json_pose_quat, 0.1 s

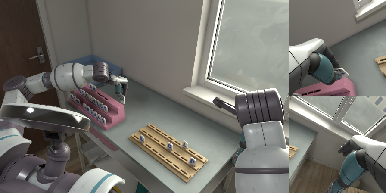R 379 -579 1248, 1 0 -100, 87 -50 1, 119, tips 21 -14 152, 30 130 154, 6 130 155. L 785 107 1031, 10 -2 -99, -98 16 -10, 0, tips 21 -47 152, 25 -67 155, 9 -56 79. Camera -183 -473 1738, 77 34 -53, 41 -91 1
{"right": {"position": [0.379, -0.579, 1.248], "rotation": [0.002, 0.865, 0.501, 0.004], "gripper": 0.119, "thumb": [0.021, -0.014, 0.152], "index": [0.030, 0.130, 0.154], "middle": [0.006, 0.130, 0.155]}, "left": {"position": [0.785, 0.107, 1.031], "rotation": [0.032, -0.648, 0.760, -0.039], "gripper": 0.000, "thumb": [0.021, -0.047, 0.152], "index": [0.025, -0.067, 0.155], "middle": [0.009, -0.056, 0.079]}}

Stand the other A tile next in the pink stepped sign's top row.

{"right": {"position": [0.379, -0.579, 1.247], "rotation": [0.002, 0.865, 0.501, 0.003]}, "left": {"position": [0.805, 0.175, 1.036], "rotation": [0.032, -0.650, 0.758, -0.038], "thumb": [0.023, -0.062, 0.147], "index": [0.028, -0.052, 0.149]}}
